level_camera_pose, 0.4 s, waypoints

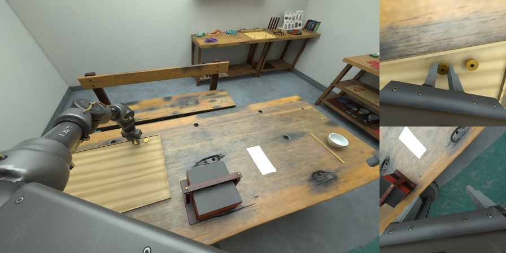R 549 338 162, 0 100 0, 96 0 -28, 110. L -360 763 546, 0 100 0, 99 0 -12, 25. Base. Head 16 48. Camera 1547, 0 74 67, 100 0 0
R637585291500600500596500472110 L410691386500600500599500488025 B500500500 E500500

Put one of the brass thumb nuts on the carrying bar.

L411684386500600500599500489000
